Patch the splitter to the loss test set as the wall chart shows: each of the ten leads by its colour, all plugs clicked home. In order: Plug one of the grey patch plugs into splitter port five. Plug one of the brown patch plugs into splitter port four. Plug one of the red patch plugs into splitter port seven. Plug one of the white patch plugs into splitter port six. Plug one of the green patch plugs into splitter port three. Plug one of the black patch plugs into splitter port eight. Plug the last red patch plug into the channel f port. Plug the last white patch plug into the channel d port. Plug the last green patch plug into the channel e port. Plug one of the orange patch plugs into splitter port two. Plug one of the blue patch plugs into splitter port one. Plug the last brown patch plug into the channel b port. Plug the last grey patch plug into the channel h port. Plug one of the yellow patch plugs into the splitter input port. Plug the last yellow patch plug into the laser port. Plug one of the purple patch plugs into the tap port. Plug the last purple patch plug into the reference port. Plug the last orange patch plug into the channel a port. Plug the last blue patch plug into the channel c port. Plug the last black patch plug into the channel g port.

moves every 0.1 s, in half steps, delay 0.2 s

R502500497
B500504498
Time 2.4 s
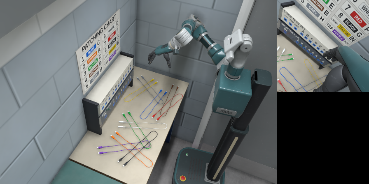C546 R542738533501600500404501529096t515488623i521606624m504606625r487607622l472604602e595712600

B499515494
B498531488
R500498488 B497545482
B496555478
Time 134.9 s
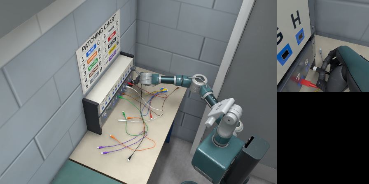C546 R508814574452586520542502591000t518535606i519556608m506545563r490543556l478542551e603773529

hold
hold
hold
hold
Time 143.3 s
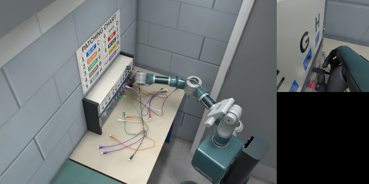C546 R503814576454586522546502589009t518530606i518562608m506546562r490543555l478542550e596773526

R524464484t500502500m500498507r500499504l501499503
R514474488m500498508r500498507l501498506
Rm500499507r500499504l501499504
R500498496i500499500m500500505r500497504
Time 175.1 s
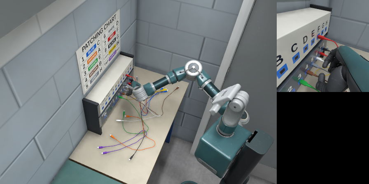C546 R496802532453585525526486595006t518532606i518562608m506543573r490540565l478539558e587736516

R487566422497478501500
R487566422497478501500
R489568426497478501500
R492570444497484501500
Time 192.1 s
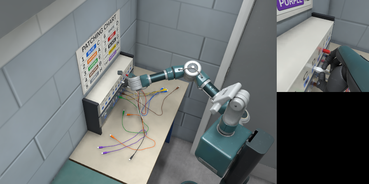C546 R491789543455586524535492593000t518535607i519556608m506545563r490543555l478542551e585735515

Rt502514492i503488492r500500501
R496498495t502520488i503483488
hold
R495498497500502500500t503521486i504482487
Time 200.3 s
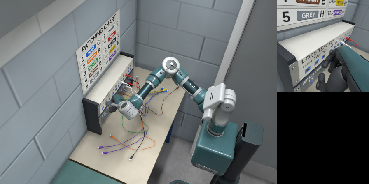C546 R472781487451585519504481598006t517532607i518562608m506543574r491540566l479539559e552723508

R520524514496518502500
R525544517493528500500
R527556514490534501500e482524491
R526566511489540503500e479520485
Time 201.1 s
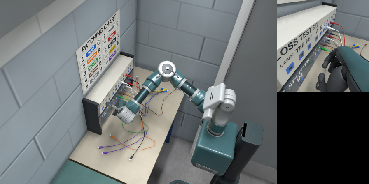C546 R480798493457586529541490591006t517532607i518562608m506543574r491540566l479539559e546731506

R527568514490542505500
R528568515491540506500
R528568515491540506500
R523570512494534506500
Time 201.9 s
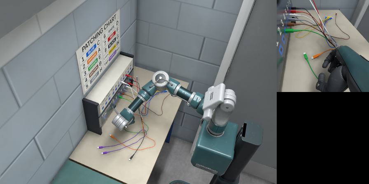C546 R491827500468586538581505558006t517532607i518562608m506543574r491540566l479539559e543749508

hold
hold
hold
hold
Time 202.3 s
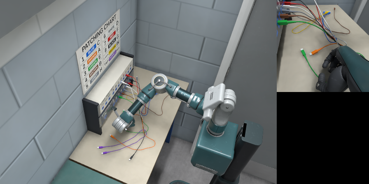C546 R491832500468586539582506557006t517532607i518562608m506543574r491540566l479539559e543752507

hold
R503498499
hold
R501498498
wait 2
R491516511503510495500
R482534522505516491500
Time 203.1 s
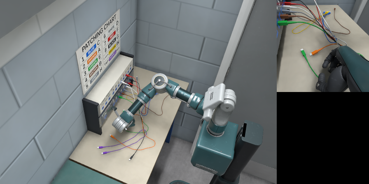C546 R491832500468586538582506557006t517532607i518562608m506543574r491540566l479539559e543752507

R483544520504514493500
R491540511502510497500
R501524503
R501508498
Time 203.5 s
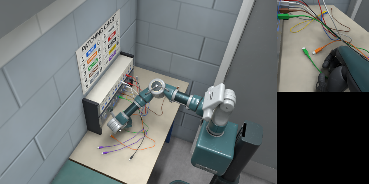C546 R488839504476587543587500549006t517532607i518562608m506543574r491540566l479539559e540758503

hold
hold
Rt500502500i500497500
Rt500505500i501495500
R501500498
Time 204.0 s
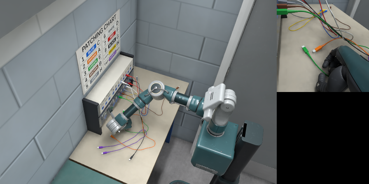C546 R488841505476587544588500548005t518532606i518562608m506543574r491540566l479539559e539760502

Ri501495500
Ri500495500
Ri500495500
Rt499502500i500496500
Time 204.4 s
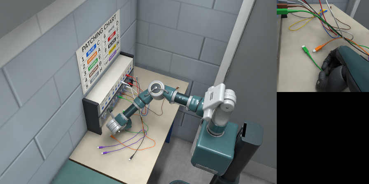C546 R488841505476587544588500548000t518537606i519555608m506543574r491540566l479539559e539760502

Ri501495499
Rt500504500i501495499
Rt500504500
R501502498t500500499i500499499
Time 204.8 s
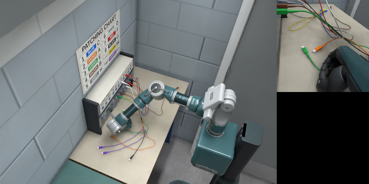C546 R488841505476587544588500548000t518538607i519551608m507543574r491540566l479539559e539760502

R501502498t500503498i500496497m500500499r499500499
Rt500505497i501495496m500500497r500500497l500500498
hold
Rm500500497r500500497l501500497
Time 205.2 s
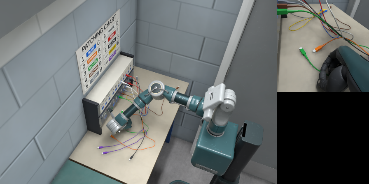C546 R488841505476587544588500548000t518538606i519550608m507543573r490540565l479539559e539760502

Rm500500497r500500497
Rm500500497l501501498
Rm500500497r500500497l500500498
Rm500500497l500500498
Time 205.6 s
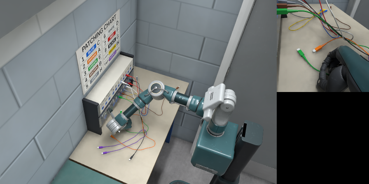C546 R488841504476587544588500548000t518539606i520550608m507543569r490540561l479539556e539760502

Rm500500497r500501498l500500498
Rm500501498
Rm500501498l500501499
Rr499501499
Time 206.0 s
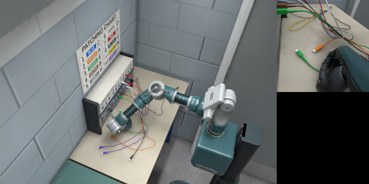C546 R488841504476587544588500548000t518539606i520550608m507544565r491540559l479540553e539760502

R502500497l500501499
R504500486r499501499l500501499
R503500472r500501499
R503500457
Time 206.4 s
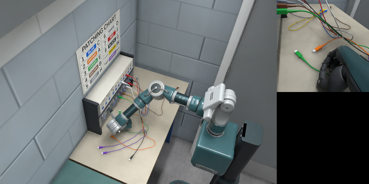C546 R488841504476587544588500548000t518539606i520550608m507544564r490541558l479541552e539760502

R504502451
R507502450
R509502450
R514502450
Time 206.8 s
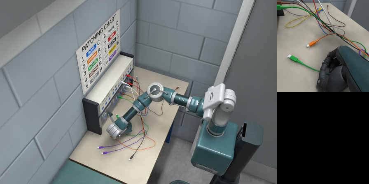C546 R489841495476587544588500548000t518539606i520550608m507544564r490542557l478541552e537761498

R517502452
R519502453
R523502453
R527502456
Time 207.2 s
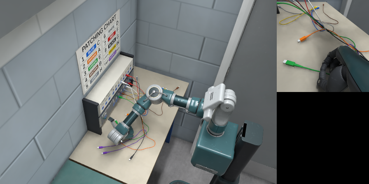C546 R492841486476587544588500548000t518539606i520550608m507544564r490542557l478541552e536762495

R528502458
R527502463
R527502467
R519502481
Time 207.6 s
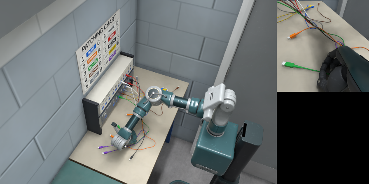C546 R497841477476587544588500548000t518539606i520550608m507544564r490542557l478541552e535762493

hold
hold
hold
hold
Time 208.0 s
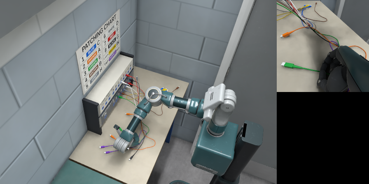C546 R499841474476587544588500548000t518539606i520550608m507544564r490542557l478541552e535763492

R501478498t500504498i500496497m500500501r500500501l500500501
R498454503503498499500t499500499i499502499m500499504r500500503l500500502
R484436523507492497500t500495500i499508500m500500506r500499503l500499503
R468436541510486492500t500493501i499511500m500500508r500498507l501498506e499436495
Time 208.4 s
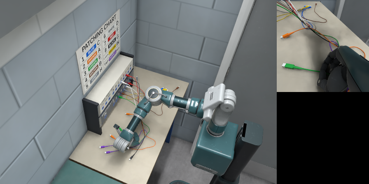C546 R499837474476587544587500548000t518539606i519551608m507544565r490542558l478541553e535760493

R461462549511484493500t500494501r500499506e496454488
R462496543510484495500m500499503e496486488
R479524527506490494500m500500502r500500502l500500502
R492532509
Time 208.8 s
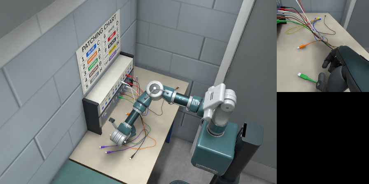C546 R492829484475585547582492557006t517532607i518562608m507544573r490540565l479539559e534751492

R501522498502498501500
R502508497
hold
hold
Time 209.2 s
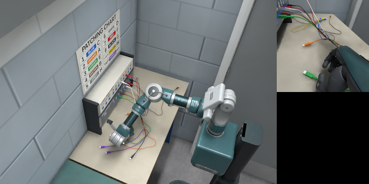C546 R491834485475584548580490559006t517532607i518562608m507544574r490540566l479539560e534754491

hold
R483512513500510500500
R466524526500520500500
R468534525499518502500
R483534513501510503500e497546486
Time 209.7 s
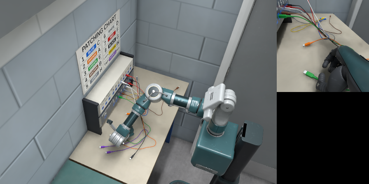C546 R489835486476584548582491557006t517532607i518562608m507544574r490540566l479539560e533755490

R495522504
hold
hold
Rt499502501i500497500
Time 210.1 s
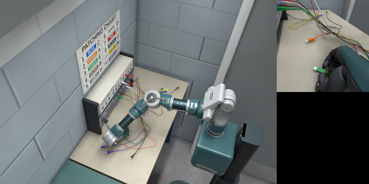C546 R485841490480584550587491549005t518533606i518562608m507544574r490540566l479539560e533763487

Rt499504501i500495500
Ri500495500
Ri500495500
Rt499499500i500498499
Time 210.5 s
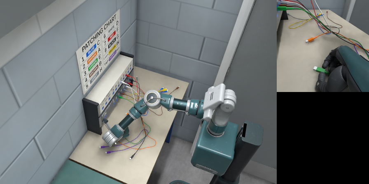C546 R485841490480584550587492549001t518535606i518559608m507544574r490540566l479539560e533763487

Rt500502498i501495497m500500498r500500498l500500498
R503500499t500505496i502493495m500500497r500500497l501500497
Rt500507497i502492496m500500497
R503500499t500507497m500500497r500500497l501501497
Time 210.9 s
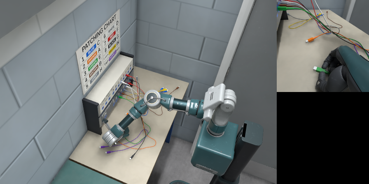C546 R485841490480584550587492549000t518535606i518557608m507544574r490540566l479539559e533764487

Rt500505499i500495498m500500497r500500497
R501500498t500504499i500496498m500500497l500500498
Rt500505498i500495497m500500497r500500497l500500498
Ri501494497m500500497l500500498
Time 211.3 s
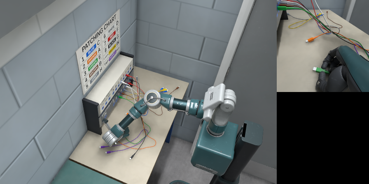C546 R485841490480584550587492549000t518535606i519556608m507544570r490540562l479540556e533763488

R501498498t500508496i501492495m500500497r500501497l500501498
R501496498t501512494i503488493m500500497l500501498
R501490498t500511494i502489493
R503470499t500507497i501493496m500501498r499501498l500501498
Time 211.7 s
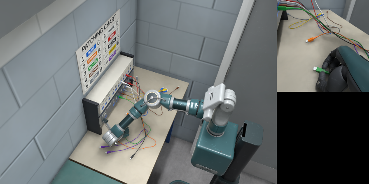C546 R485841490480584550587491549000t518536606i518556608m507544566r490540558l479540553e533763488

R506450501500498500500t500505497i501494496
R519428511500490500500r500501499
R533414522499482502500m500500499r500502499
R547406531498478503500t500506497
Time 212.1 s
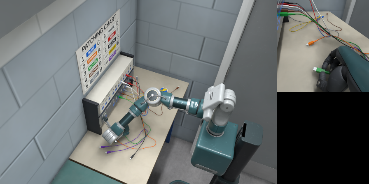C546 R485835491479584550586492550000t518536606i518557608m507545563r490541556l478542551e533759490

R552406534498476503500t501508497i502492496e555402568
R553406539497474501500t501509496i502491495e562394556
R550408544497474501500t501511495i502490494e572406555
R545412553497474501500t501512494i502488493
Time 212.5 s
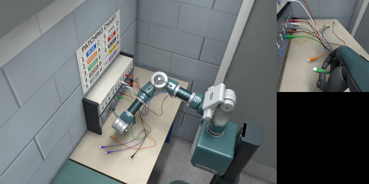C546 R495814498469584544576495565000t518536606i519556608m507545562r490543556l478542551e546735507

R539416563497474501500t501513493i502487492
R532422575499476502500t501511494i502489493
R527428582499476502500t501510495i502490494
R523432586499476502500t501509496i502491495e610490562
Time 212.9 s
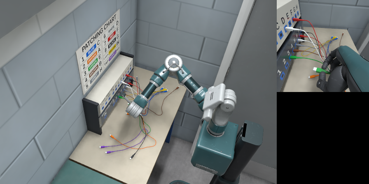C546 R503798508461585536564497577000t517536606i518556608m507545562r490543556l478542551e560723517

R519436589497476501500t500505497i501494496
R508454596498480499500
R491476600500484500500
R472506588502490501500t501506497e529538525
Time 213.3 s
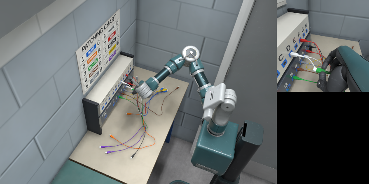C546 R507782529454585525547500588000t517535606i518556608m507545562r490543556l478542551e589720532

R461528572502494501500t501508496i502492495e499552521
R461536544t501509496i502491495e483544513
R471530520t501511495i502490494
R485516502t501512494i502489493
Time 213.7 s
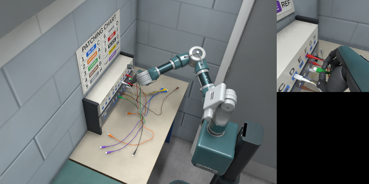C546 R501784547453586521541500591000t518535606i519556608m507545562r490543556l478542551e591729536

Rt501508496i501492495
Rt500506498i501494497
hold
hold
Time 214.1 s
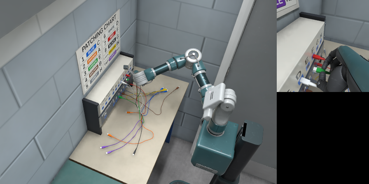C546 R498788549452585521541500591000t518535606i519556608m507545562r490543556l478542551e589730536

Rt501506497i501494496
hold
hold
hold
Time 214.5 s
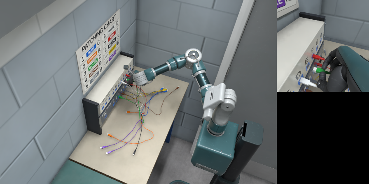C546 R498788549452585522541500591000t517536606i518556608m507545562r490543556l478542551e589730536

R501498498
hold
hold
hold
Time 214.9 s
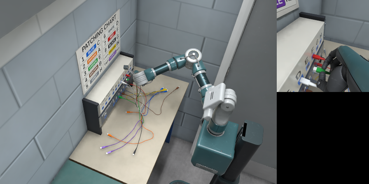C546 R498788549452585522541500591000t518535606i518556608m507545562r490543556l478542551e589730536

hold
hold
hold
hold
